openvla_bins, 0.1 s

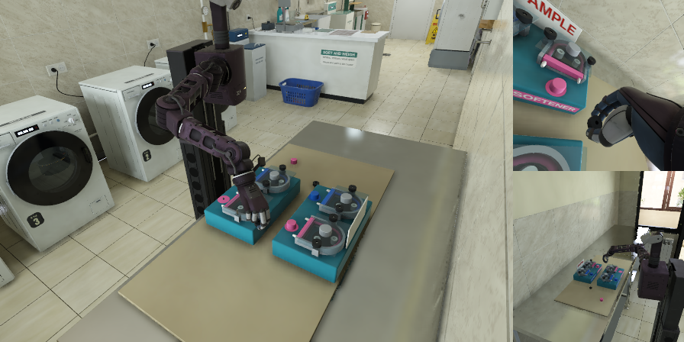R 7 142 841, 1 85 53, 51 45 -73, 17, tips 13 24 104, 20 54 105, 5 53 105, -8 34 48, -18 35 43. Base. Camera 691, -5 -84 -55

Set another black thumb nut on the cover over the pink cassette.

119 120 131 126 103 111 8 128 128 128 128 128 128 128 128 128 128 128 128 128 128 128 128 128 128
